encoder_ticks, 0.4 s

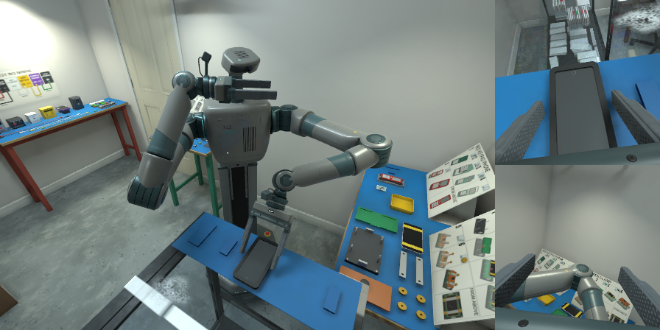R joints 84 14 -22 135 -98 72 36, 372 69 482, 12 99 -7, 99 -12 4, 128. L joints 93 30 -100 119 -130 56 63, 638 -22 32, 53 -45 -72, -65 -76 0, 103. Torso joints 748. Base. Camera 1091 -116 688, -83 12 -55, 16 99 -2
3000,2210,1800,3582,927,2870,2456,128,3111,2387,908,3400,564,2681,2769,103,748,0,0,2048

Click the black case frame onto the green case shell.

3001,2209,1800,3583,927,2870,2457,128,3158,2425,921,3463,607,2705,2776,103,748,0,0,2048
